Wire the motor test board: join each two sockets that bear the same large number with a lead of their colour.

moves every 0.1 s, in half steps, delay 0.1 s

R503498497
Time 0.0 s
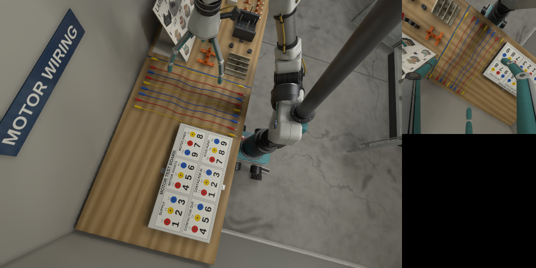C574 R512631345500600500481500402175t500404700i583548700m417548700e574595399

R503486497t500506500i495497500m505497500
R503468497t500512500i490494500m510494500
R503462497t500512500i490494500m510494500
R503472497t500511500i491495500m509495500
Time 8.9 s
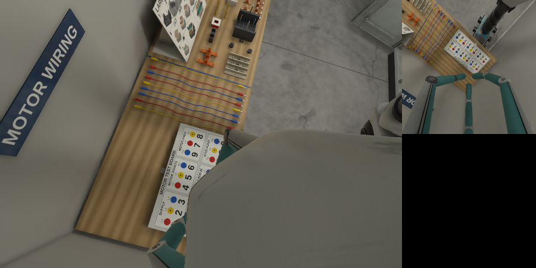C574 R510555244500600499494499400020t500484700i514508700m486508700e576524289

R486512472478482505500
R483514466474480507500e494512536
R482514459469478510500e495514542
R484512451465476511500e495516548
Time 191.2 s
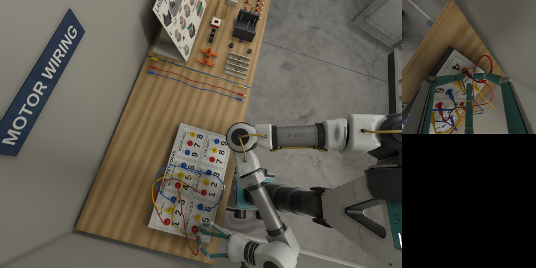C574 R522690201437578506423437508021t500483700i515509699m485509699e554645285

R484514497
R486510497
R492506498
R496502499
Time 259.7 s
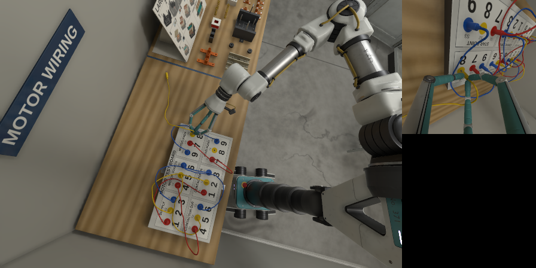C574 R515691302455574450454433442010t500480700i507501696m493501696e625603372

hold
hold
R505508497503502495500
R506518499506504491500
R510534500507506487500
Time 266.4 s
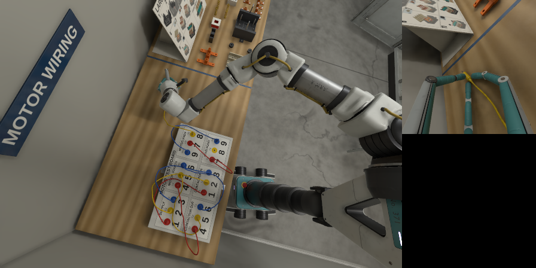C574 R481709376486564575512577437017t500484699i514505699m487505699e568615341

Ri478490491m522490491
Ri481491492m519491492
Ri485497494m515497494
Ri486501495m514501495
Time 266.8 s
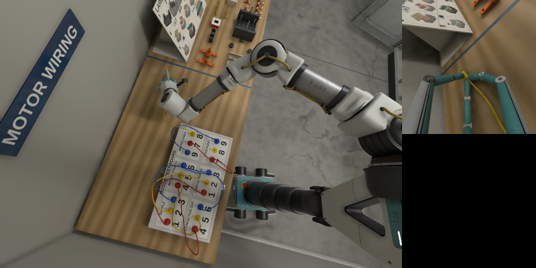C574 R481710377486565575512576437010t500480699i507499696m493499696e568615341

hold
hold
hold
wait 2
R503482497
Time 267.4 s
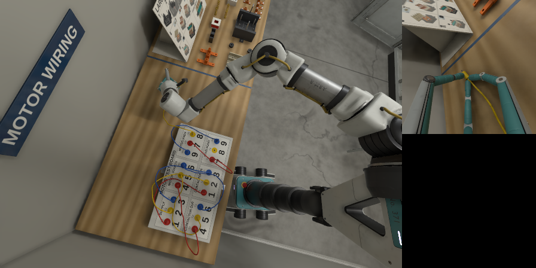C574 R481710377486565575512576437010t500480699i507501696m493501697e568615341

R503462495
R506430491
R511404486496500499500e516446528
R518376475488500499500
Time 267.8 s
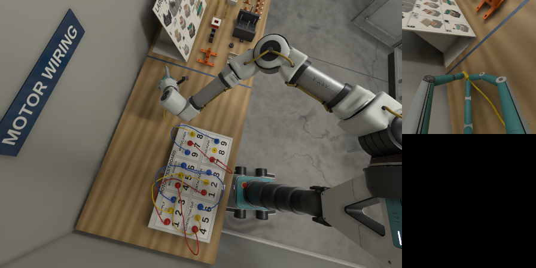C574 R482698375486565574512576436010t500480699i507501696m493501697e570610345

R526358465480500496500
R538354449469500493500
R547362435457498490500
R554378422447498488500e562434544
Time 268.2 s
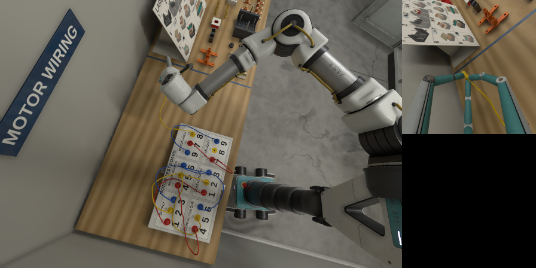C574 R487678367488577563515564425010t500480699i507501696m493501697e579597353

R560392413441498487500
R566410404439498487500
R570424397438496484500
R575440394436496484500
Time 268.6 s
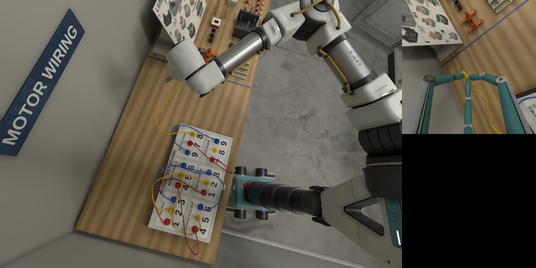C574 R498663350492594533520534408010t500480699i507501696m493501697e589588360

R576452390436496484500
R576464388436498484500e542492522
R578472386436498484500
R579478384436498484500
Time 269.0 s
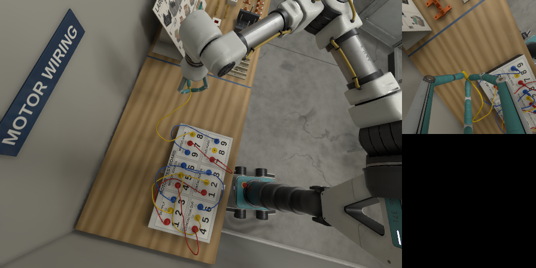C574 R511656329500600496523496403010t500480699i507501696m493501697e597587364

R579484384436498482500
R577492384436498482500
R577500382438496482500
R580510378442498483500
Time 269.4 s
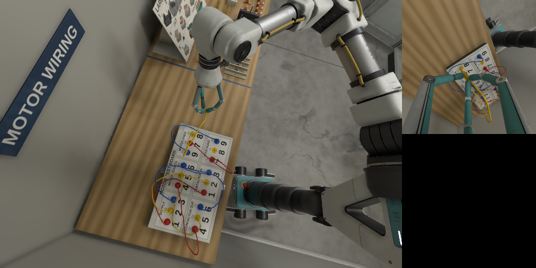C574 R525654307510592461523460411010t500480699i507501696m493501697e604590367

R580524378450498487500e534524514
R571556393461498489500
R556590414471498492500
R534620448
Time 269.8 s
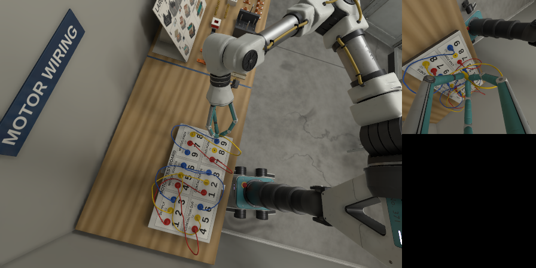C574 R537661287516578440521438425010t500480699i507501696m493501697e608594369

R516630475
R506618493e485532495
R502594498e487522495
R502564498e489512495
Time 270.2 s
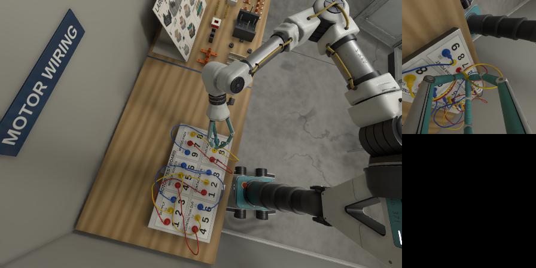C574 R539682284518576437520435427010t500480699i507501696m493501697e605600368

R502542498
R502522498
R502510498
hold
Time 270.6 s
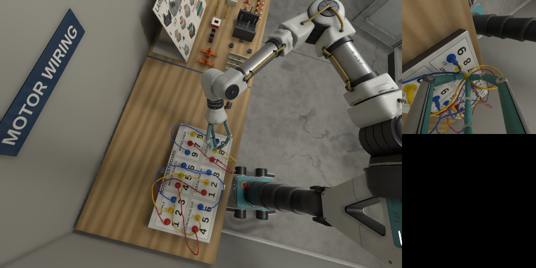C574 R539688284517576437520435427010t500480699i507501696m493501697e604601367

hold
hold
R502504500492500498500
R501510504486500497500
R501516504486500497500
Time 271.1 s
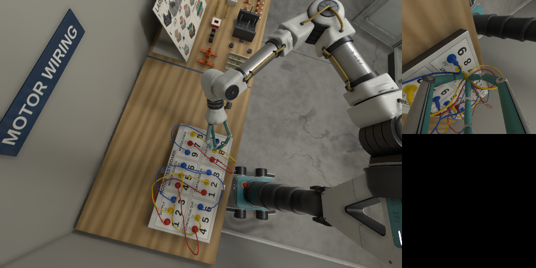C574 R539688284517575436520433428010t500480699i507501696m493501697e604602367

R502514502
R502512498
R502508498
R502506498
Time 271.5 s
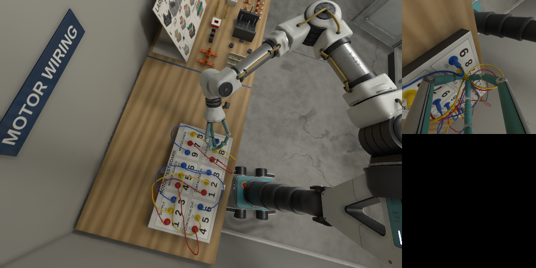C574 R539691284518571432519430431010t500480699i507501696m493501697e604603367

R502504498
hold
hold
hold
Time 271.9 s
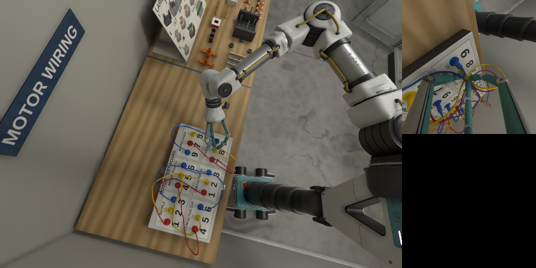C574 R539691285518571432519430431010t500480699i507503696m493502697e604604367

R502508498508500502500
R504516501516502503500
R505528503521502505500
R505538507521502505500
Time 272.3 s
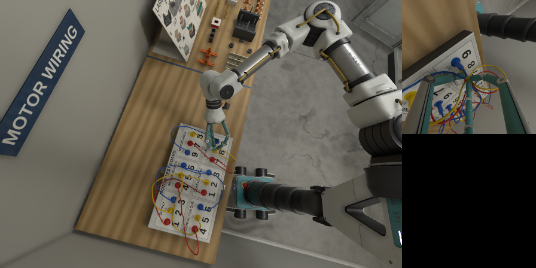C574 R539693285517576437520435427012t500480699i507505697m493505697e604603367

R506540510
R507540508
R507532508
R508526502m512490496
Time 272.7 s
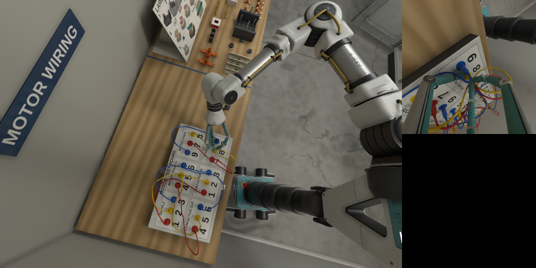C574 R539696287515579441521439424021t500480699i507513696m492514697e604604367

R506510493
R505492485i489488496
R504486480
R504484482
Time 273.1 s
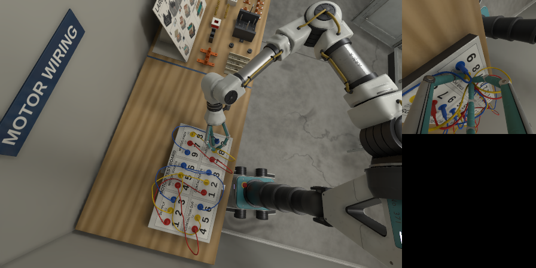C574 R539695285516579441520439423014t500480699i507506696m492507697e604604367

R505488489
R504492493
R503494495i488498496m511498497
Ri489497496m511497496
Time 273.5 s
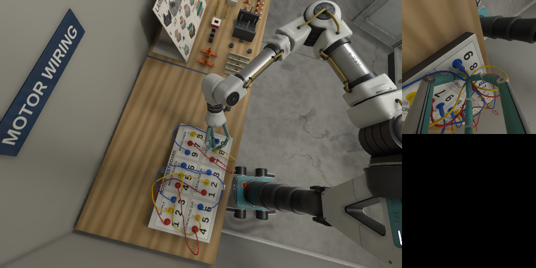C574 R539694285516580442520439423011t500480700i507503696m493504697e604603367

Ri489496496m511496496
Ri511508504m489507503
Rt500496500i518513504m483512503
Rt500495500i519514504m481514503
Rt500495500i508505501m492505501
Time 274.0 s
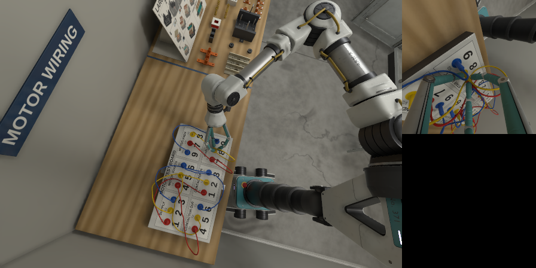C574 R539694284516580442521439423032t500477700i520512700m481511699e604603367

Ri499499500m501499500
R502496500t500500499i496497499
R500492502t500502500
R498482510
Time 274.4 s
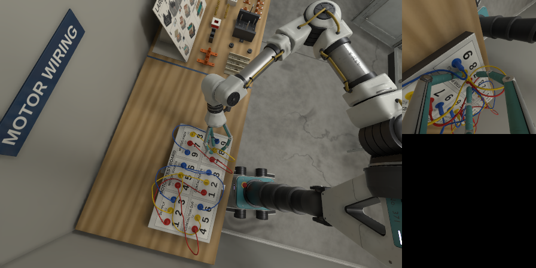C574 R539694285516580442520440423037t500475699i522512700m478513700e604603367

R496466520e509486504
R493436531e521478509
R491406539e525470510
R490374545
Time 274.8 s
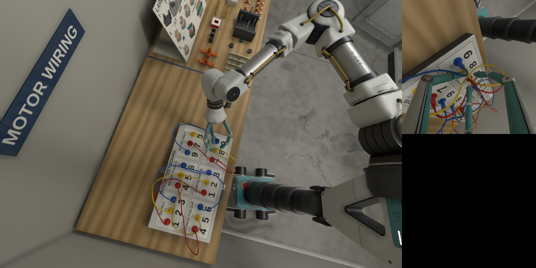C574 R538687288515580442521440423036t500476700i521512700m478513700e607600368

R490354543
R492352537
R494366529
R496398520
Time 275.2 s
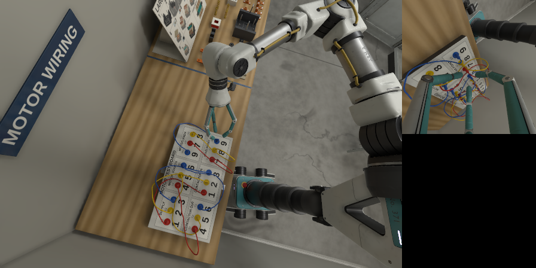C574 R536663296515580442521440423036t500476700i521512700m478513700e611595370

R497430514
R499460506
hold
hold
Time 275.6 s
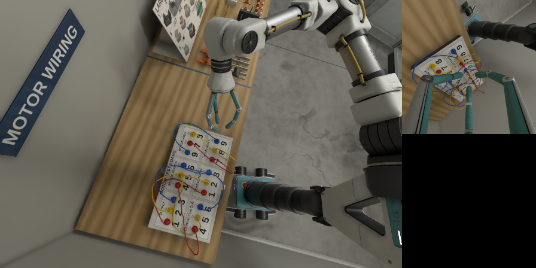C574 R535652299515580442520440423036t500476700i521512700m478513700e611593370

hold
hold
hold
R502498498
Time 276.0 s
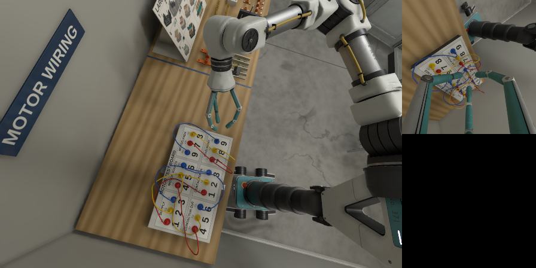C574 R535652299516580442520440423036t500476700i521512700m478513700e611593370

hold
hold
hold
hold
